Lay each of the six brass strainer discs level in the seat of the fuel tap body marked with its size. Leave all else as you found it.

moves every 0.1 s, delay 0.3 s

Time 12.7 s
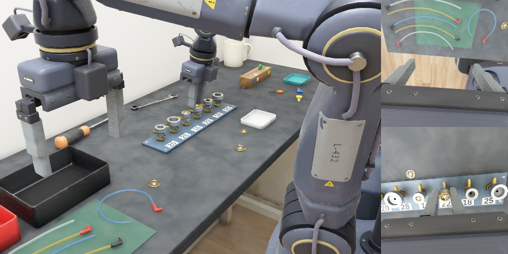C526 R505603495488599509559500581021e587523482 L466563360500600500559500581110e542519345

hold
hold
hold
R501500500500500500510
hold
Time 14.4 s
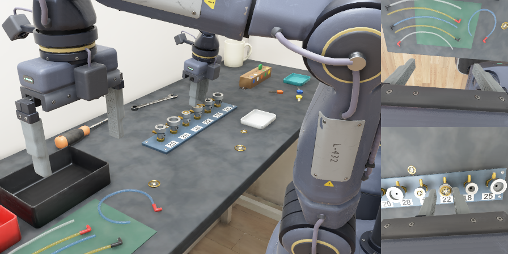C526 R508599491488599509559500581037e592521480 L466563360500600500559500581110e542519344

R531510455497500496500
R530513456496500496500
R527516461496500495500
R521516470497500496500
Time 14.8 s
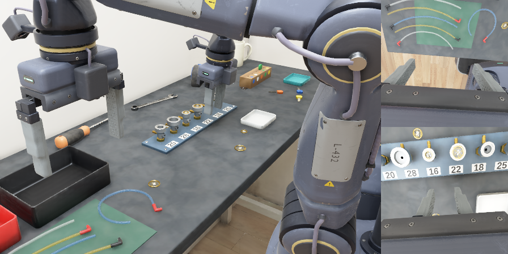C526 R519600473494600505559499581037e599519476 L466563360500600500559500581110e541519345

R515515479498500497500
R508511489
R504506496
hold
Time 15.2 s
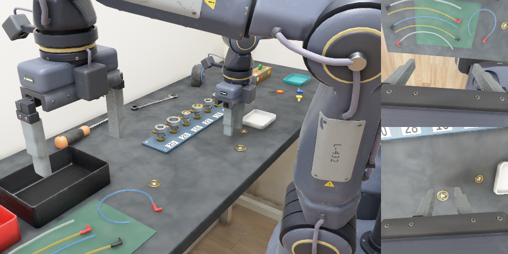C526 R530607457500600501559500581037e600518474 L466563360500600500559500581110e541519345

hold
hold
R501505501
R501511502
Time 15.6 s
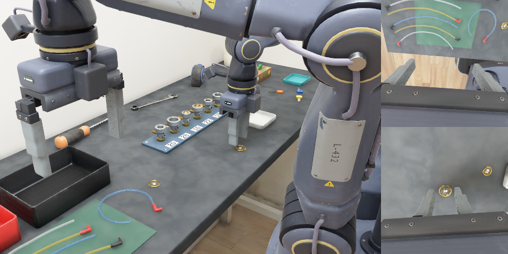C526 R531610456500600500559499581037e599518474 L466563360500600500559500581110e541519345

R501511502
R501508501
R501505500
R501503500
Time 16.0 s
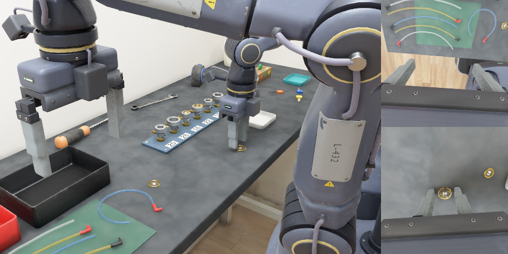C526 R531613456501600500559500581037e598518474 L466563360500600500559500581110e541519345

hold
hold
hold
hold
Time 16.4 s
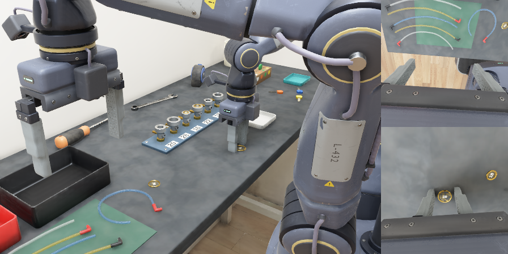C526 R531615456500600500559500581037e597518474 L466563360500600500559500581110e541519345

R501500500500500500488
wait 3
R499495501
R495487503
R485478506500500501497
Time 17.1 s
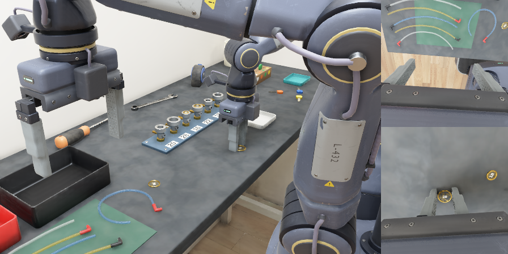C526 R531615456500600500559500581027e597518474 L466563360500600500559500581110e541519345

R472473512501500502500
R463473516502500503500
R457476519503500504500
R454480520503500504500
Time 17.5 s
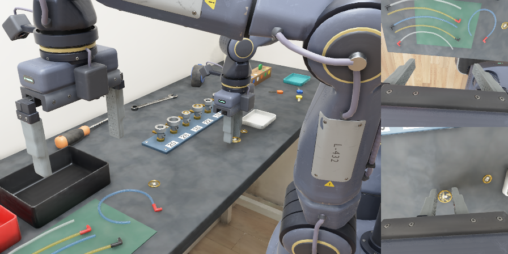C526 R526608458500600500559500581027e597518474 L466563360500600500559500581110e541519345

R453484520503500504500
R455488520503500504500
R459493518503500504500
R469498514
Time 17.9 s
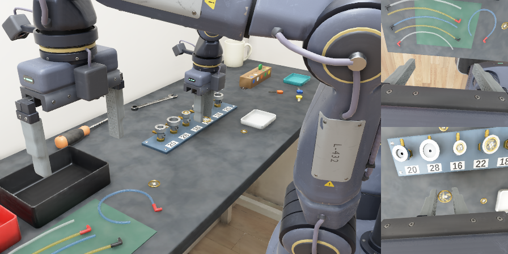C526 R504598467494600504559500581027e583522474 L466563360500600500559500581110e541519345

R481503508
R492505504
hold
hold
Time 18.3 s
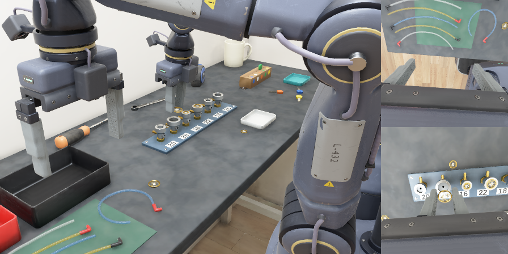C526 R490597474491599507559500581027e573527474 L466563360500600500559500581110e542519344

R502499500500500501500
hold
hold
R501506500
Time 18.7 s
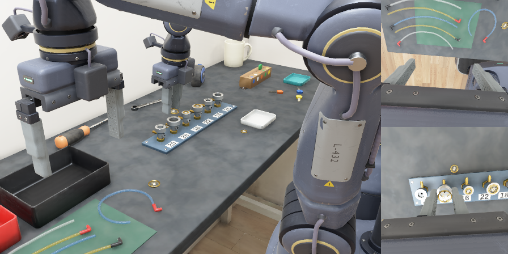C526 R489598474491599507559500581027e572527474 L466563360500600500559500581110e542519344

R500512500
R500513500
R501508500
R502504500
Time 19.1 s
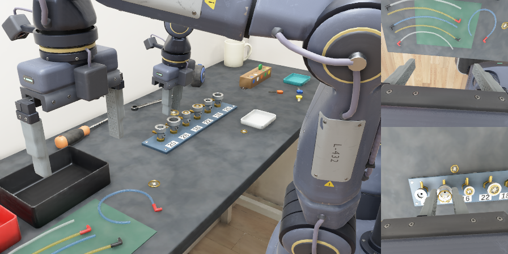C526 R489601474491599507559500581027e572527474 L466563360500600500559500581110e542519344

hold
hold
hold
R502500499
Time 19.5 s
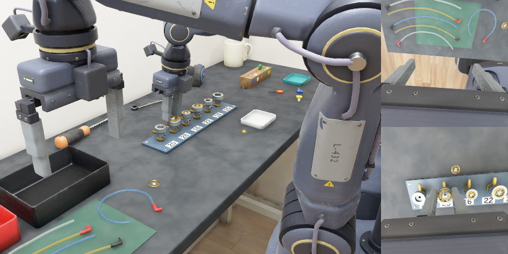C526 R489603474490599507559500581027e571528474 L466563360500600500559500581110e542519345

hold
hold
R502500500
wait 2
R502500500500500500510
hold
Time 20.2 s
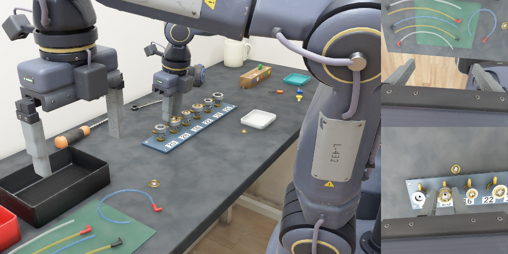C526 R489603474490599507559500581027e572527474 L466563360500600500559500581110e542519345

hold
hold
hold
hold
R498493503
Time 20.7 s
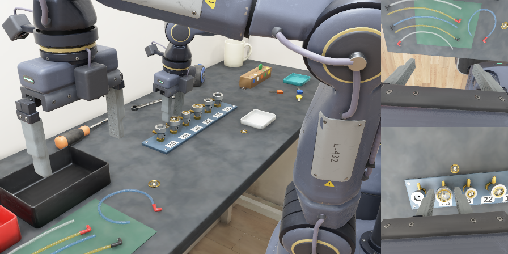C526 R490603474490599507559500581037e572527474 L466563360500600500559500581110e542519345

R496488509
R492492522498500498500
R489502530496500495500
R490516527495500493500
R495524517496500494500
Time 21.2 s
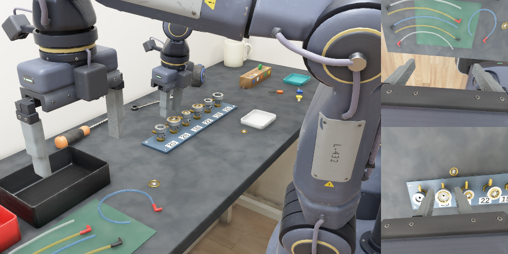C526 R488600478492599506559500581037e570529476 L466563360500600500559500581110e542519344

R499521508498500496500
R501513502499500499500
R501506500
hold
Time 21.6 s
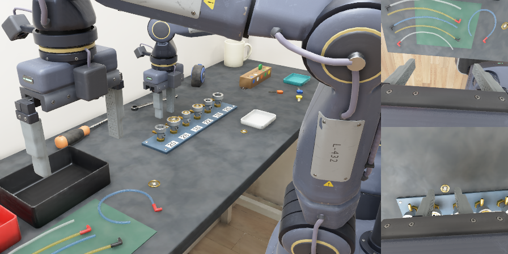C526 R485608486500600500559500581037e562536480 L466563360500600500559500581110e542519344

hold
R501505500500500500491
R502510499
R502511500
R501507500e499503504
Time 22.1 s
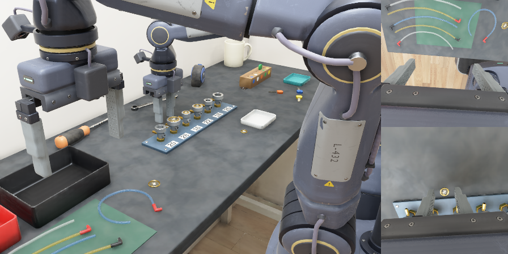C526 R485610486500600500559500581037e561537480 L466563360500600500559500581110e542519344

R501505500
R501503500
hold
hold
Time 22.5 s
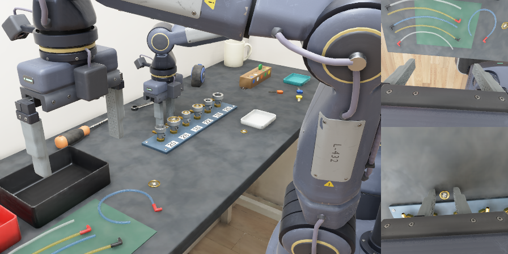C526 R485614486500600500559500581028e561538481 L466563360500600500559500581110e542519344

hold
R502500500500500500488
hold
hold
hold
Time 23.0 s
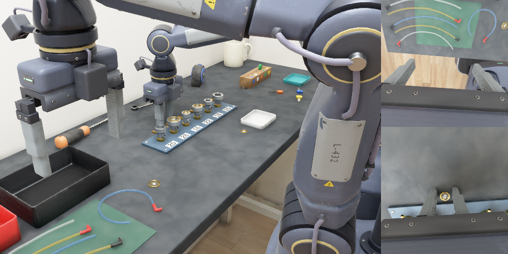C526 R485615486500600500559500581028e561538482 L466563360500600500559500581110e542519344

R501494501
R501485500
R500473496501500502500
R499462490503500504500
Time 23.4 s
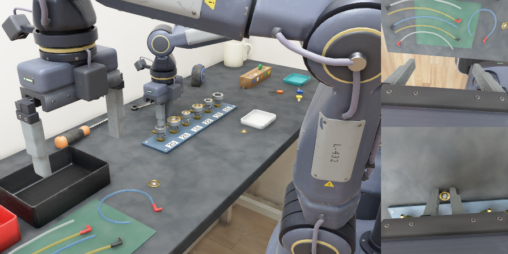C526 R485615486501600500559500581019e561538482 L466563360500600500559500581110e542519344

R498460479504500506500
R497468466505500507500
R497482460505500506500
R496492461504500506500
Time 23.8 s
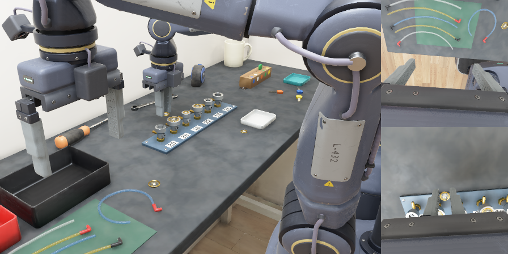C526 R484600481495600503559500581019e565533477 L466563360500600500559500581110e542519344

R497500469503500505500
R499505482
R501505491
hold
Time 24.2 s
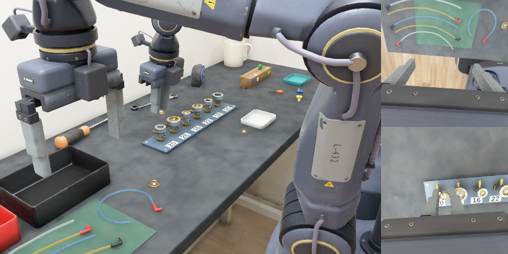C526 R482596466487599510559499581019e567529469 L466563360500600500559500581110e542519345

hold
hold
R501507500
R501513499
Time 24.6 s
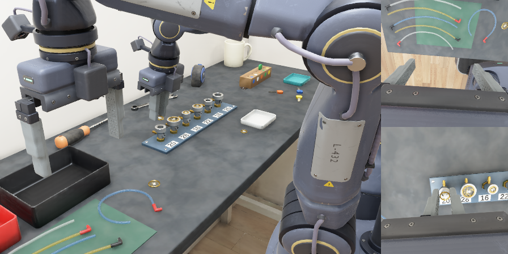C526 R482597463487599510559500581019e567529468 L466563360500600500559500581110e542519345

R501513500
R502508500
R501504500
R501501500
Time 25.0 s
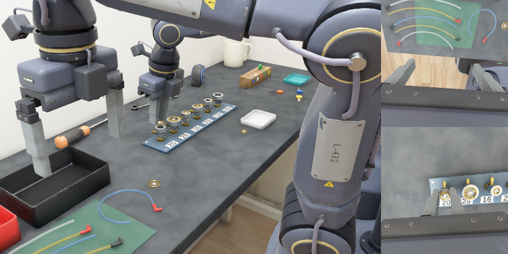C526 R482602463487599510559500581019e566529468 L466563360500600500559500581110e542519344

hold
R502500500
hold
R503500499
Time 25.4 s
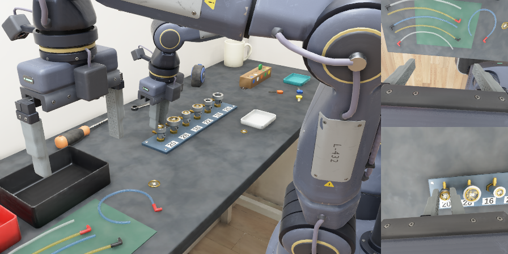C526 R481603463487599510559500581019e566529469 L466563360500600500559500581110e542519344

hold
hold
hold
R501500500500500500510
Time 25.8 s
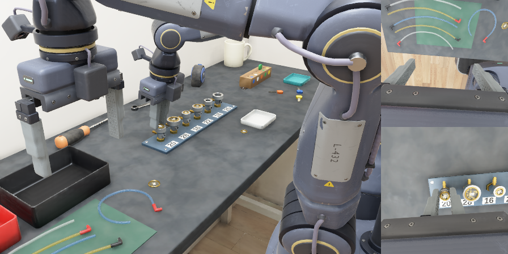C526 R482603463487599510559500581019e566529469 L466563360500600500559500581110e542519344

hold
hold
hold
hold
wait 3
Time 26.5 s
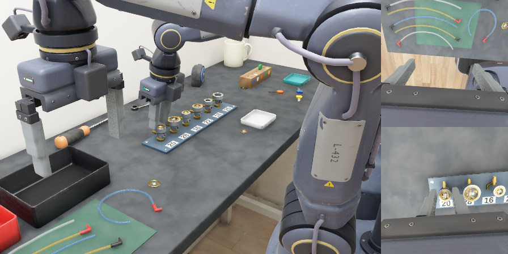C526 R482603463487599510559500581029e566529468 L466563360500600500559500581110e542519345

R501492495500500500505
R501486486
R501487471499500499500
R501493458497500497500
R500501451496500495500
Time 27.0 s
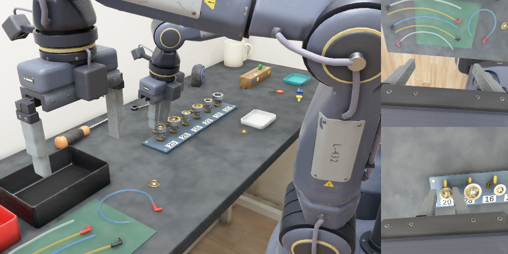C526 R482600460487599510559500581034e566529467 L466563360500600500559500581110e542519344

R500506449497500495500
R501510449497500496500
R501513451496500496500
R501516457496500495500
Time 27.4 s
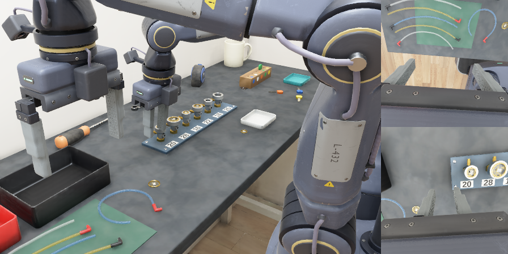C526 R481600440493600506559499581034e560532459 L466563360500600500559500581110e542519344

R501517466497500496500
R501514477498500498500
R501511488
R501505496
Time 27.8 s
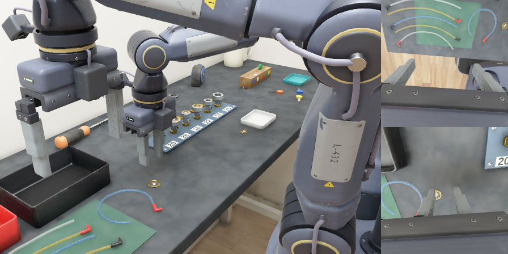C526 R481607422499600501559499581034e554537450 L466563360500600500559500581110e542519344

hold
hold
hold
R502505500
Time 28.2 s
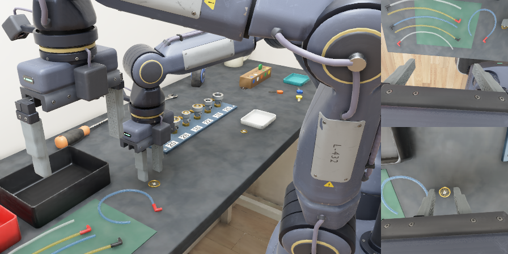C526 R481610418500600500559500581034e552538449 L466563360500600500559500581110e542519344

R502510500
R502511500
R501507500
R501505500
R501503501
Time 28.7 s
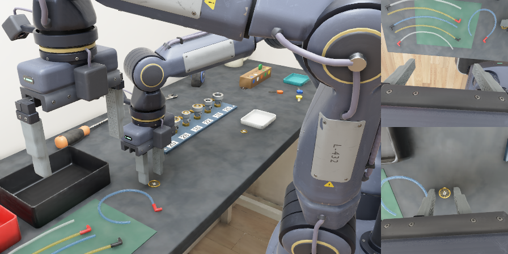C526 R481613418500600500559500581034e552539449 L466563360500600500559500581110e542519344

hold
hold
R501500500500500500487
hold
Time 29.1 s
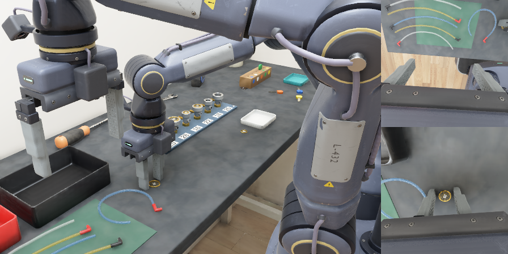C526 R481615418500600500559500581034e551539449 L466563360500600500559500581110e542519344

hold
hold
hold
hold
R502495503
